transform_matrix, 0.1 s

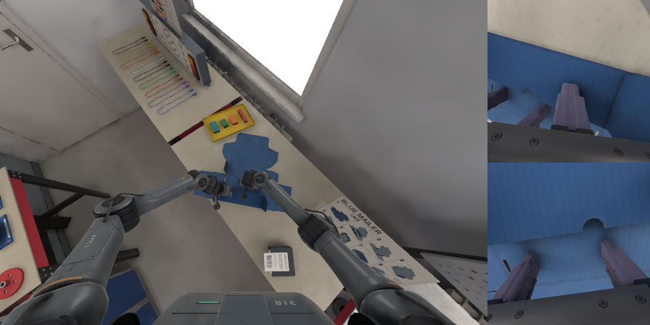R 438 -31 16, 8 -1 -100, 16 99 0, 86. L 386 79 36, -2 -38 -93, 18 91 -38, 0. Base. Head 0 69. Camera 216 0 967, 36 0 -93, 0 -100 0
right matrix: -0.984 0.160 0.075 0.438 0.160 0.987 -0.012 -0.031 -0.076 0.000 -0.997 0.016; gripper: 0.086
left matrix: -0.983 0.182 -0.024 0.386 0.178 0.909 -0.377 0.079 -0.047 -0.375 -0.926 0.036; gripper: 0.000
base: 0.000 0.000 0.000
head: 0.000 1.200

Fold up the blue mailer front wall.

right matrix: -0.986 0.152 0.071 0.429 0.151 0.988 -0.014 -0.033 -0.072 -0.003 -0.997 0.001
left matrix: -0.984 0.178 -0.022 0.367 0.175 0.932 -0.318 0.087 -0.036 -0.317 -0.948 0.055
base: 0.000 0.000 0.001
